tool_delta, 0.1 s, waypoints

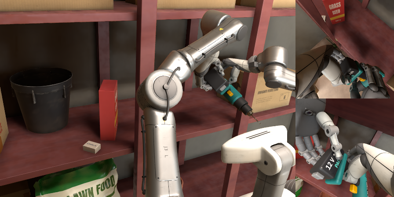R 296 368 1042, -45 88 16, -47 -39 79, 35, tips 14 22 134, 25 74 135, 6 74 135, -11 73 132. L 263 335 992, 61 71 35, 73 -67 8, 50, tips 13 -16 134, 25 -81 136, 7 -82 135, -11 -83 131. Camera 612, 1 39 92, 100 -4 0

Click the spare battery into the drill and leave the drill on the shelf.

R505500496499498499486t507552476i497471489m499485494r500490497 L506503521499501499486t506447479i498531490m500517496r499507499
